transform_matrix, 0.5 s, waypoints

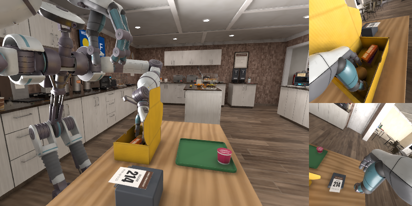R 709 -260 421, 0 0 -100, 100 0 0, 57, tips 21 19 153, 30 97 155, 6 97 154. L 543 102 44, -11 -19 -98, -90 43 2, 65, tips 21 -15 153, 30 -100 154, 6 -100 155. Base. Camera 1006 -537 379, -50 85 -19, 86 51 0
right matrix: -0.001 1.000 -0.001 0.709 1.000 0.001 -0.001 -0.260 -0.001 -0.001 -1.000 0.421; gripper: 0.057; thumb: 0.021 0.019 0.153; index: 0.030 0.097 0.155; middle: 0.006 0.097 0.154
left matrix: -0.420 -0.901 -0.106 0.543 -0.882 0.433 -0.186 0.102 0.214 0.016 -0.977 0.044; gripper: 0.065; thumb: 0.021 -0.015 0.153; index: 0.030 -0.100 0.154; middle: 0.006 -0.100 0.155
base: 0.000 0.000 0.000

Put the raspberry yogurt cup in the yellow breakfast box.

right middle: 0.006 0.096 0.154
left matrix: -0.420 -0.901 -0.106 0.543 -0.882 0.433 -0.186 0.102 0.214 0.016 -0.977 0.073; gripper: 0.066; thumb: 0.022 -0.015 0.153; index: 0.030 -0.101 0.154; middle: 0.006 -0.101 0.155
